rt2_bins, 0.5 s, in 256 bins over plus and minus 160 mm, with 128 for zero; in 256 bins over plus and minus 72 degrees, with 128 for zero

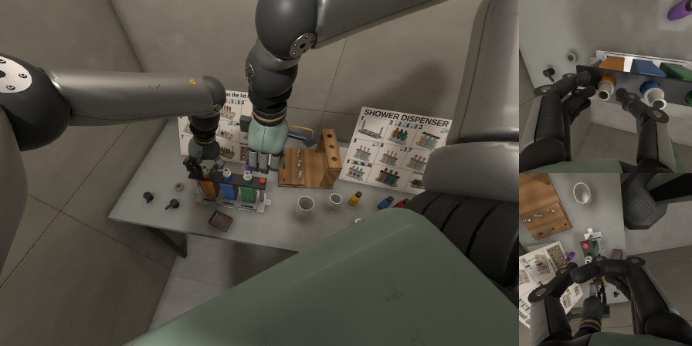R 380 -179 350, -1 0 -100, -75 67 0, 38, tips 0 -52 145, 23 -21 98, 0 4 144, -23 4 144. L 569 -46 185, 11 17 -98, -56 -80 -20, 30, tips 0 25 145, 23 -30 147, 0 -22 147, -23 -30 146. Base. Head -26 55. Camera 121 -33 743, 51 -25 -82, -43 -90 0

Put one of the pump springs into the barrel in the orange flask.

0 158 90 93 128 130 154 176 128 142 128 128 162 166 128 142 130 128 141 130 109 151 155 124 129 135 195 128 128 128 128 128 128 128 128 128 128 128 128 128 128 128 128 128
